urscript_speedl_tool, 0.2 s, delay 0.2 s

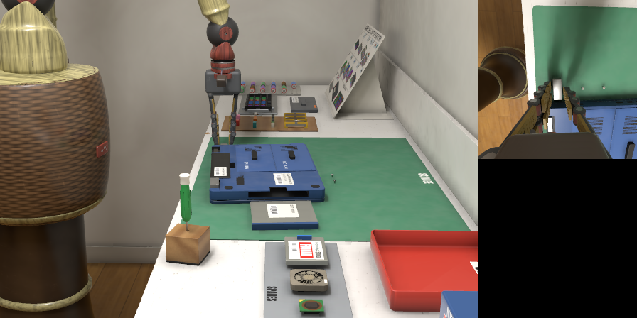R -43 469 1813, 0 100 0, 100 0 1, 25. Base. Camera 511, 0 28 96, 100 1 0

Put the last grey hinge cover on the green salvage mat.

speedl(in_tool([-0.168, -0.007, -0.079, 0.01, -0.01, 0.00]), a=5)
rq_move(197)
set_base([0.000, 0.000, 0.00])
